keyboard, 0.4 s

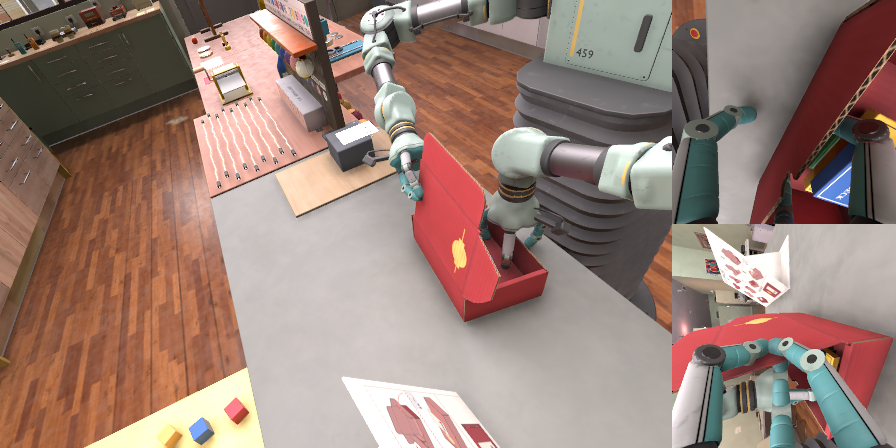R 65 507 573, 10 35 -93, 37 85 36, 15, tips 0 -26 143, 6 -16 143, -4 -3 146. L 220 632 516, 0 100 0, -39 0 -92, 77, tips 0 44 147, 37 -22 147, -45 -26 147. Base. Camera 650, -16 68 72, 97 23 0

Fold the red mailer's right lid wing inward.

R> a4 s3 q3 j1 thumb 0 -10 4 index 40 3 31 middle -36 18 35 L> z6 middle 6 3 0
